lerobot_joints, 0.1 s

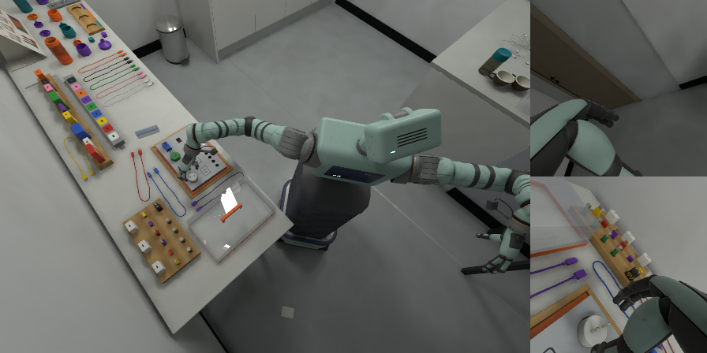R joints -28 38 75 116 101 -105 27, 183 -636 82, -2 -1 -100, 88 -47 -1, 54, tips 12 5 104, 20 72 105, 5 73 105. L joints -12 93 72 127 139 -117 78, 351 370 306, 0 0 -100, -100 0 0, 81, tips 13 10 103, 18 -89 104, 3 -90 105. Torso joints 165. Base. Camera 591 -296 1019, -44 -3 -90, -18 98 6
{"right_j1.pos": -28.1, "right_j2.pos": 37.9, "right_j3.pos": 75.0, "right_j4.pos": 115.5, "right_j5.pos": 101.1, "right_j6.pos": -105.4, "right_j7.pos": 26.8, "right_grip.pos": 67, "right_thumb_x.pos": 12.2, "right_thumb_y.pos": 5.5, "right_thumb_z.pos": 104.4, "right_index_x.pos": 20.2, "right_index_y.pos": 72.1, "right_index_z.pos": 105.0, "right_middle_x.pos": 5.1, "right_middle_y.pos": 72.6, "right_middle_z.pos": 105.3, "left_j1.pos": -12.3, "left_j2.pos": 93.0, "left_j3.pos": 72.2, "left_j4.pos": 127.5, "left_j5.pos": 139.2, "left_j6.pos": -117.2, "left_j7.pos": 78.5, "left_grip.pos": 100, "left_thumb_x.pos": 12.7, "left_thumb_y.pos": 10.4, "left_thumb_z.pos": 103.3, "left_index_x.pos": 17.8, "left_index_y.pos": -89.1, "left_index_z.pos": 104.3, "left_middle_x.pos": 3.4, "left_middle_y.pos": -89.6, "left_middle_z.pos": 105.2, "t1.pos": 165.2, "forward.pos": 0.0, "left.pos": 0.0, "turn_left.pos": 0.0}

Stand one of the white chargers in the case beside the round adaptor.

{"right_j1.pos": -29.7, "right_j2.pos": 40.3, "right_j3.pos": 76.8, "right_j4.pos": 115.5, "right_j5.pos": 104.1, "right_j6.pos": -106.7, "right_j7.pos": 29.1, "right_grip.pos": 68, "right_thumb_x.pos": 12.3, "right_thumb_y.pos": 5.4, "right_thumb_z.pos": 104.4, "right_index_x.pos": 20.2, "right_index_y.pos": 71.9, "right_index_z.pos": 104.9, "right_middle_x.pos": 5.2, "right_middle_y.pos": 73.1, "right_middle_z.pos": 105.2, "left_j1.pos": -12.3, "left_j2.pos": 93.0, "left_j3.pos": 72.1, "left_j4.pos": 127.5, "left_j5.pos": 139.1, "left_j6.pos": -117.1, "left_j7.pos": 78.4, "left_grip.pos": 100, "left_thumb_x.pos": 12.7, "left_thumb_y.pos": 10.4, "left_thumb_z.pos": 103.3, "left_index_x.pos": 17.8, "left_index_y.pos": -89.1, "left_index_z.pos": 104.3, "left_middle_x.pos": 3.4, "left_middle_y.pos": -89.6, "left_middle_z.pos": 105.2, "t1.pos": 165.5, "forward.pos": 0.0, "left.pos": 0.1, "turn_left.pos": 0.0}
